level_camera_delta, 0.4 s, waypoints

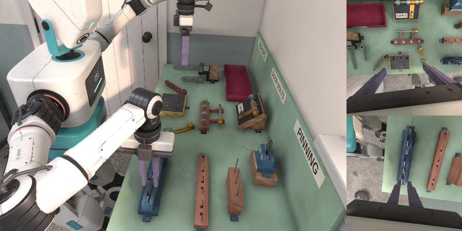R -57 569 478, 0 100 0, 99 0 -12, 23. L 50 411 1001, 0 100 0, 0 0 -100, 128. Base. Camera 1545, 1 58 81, 100 -2 0

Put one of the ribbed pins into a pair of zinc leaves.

R574474499500500500500 L500500500 B500500500
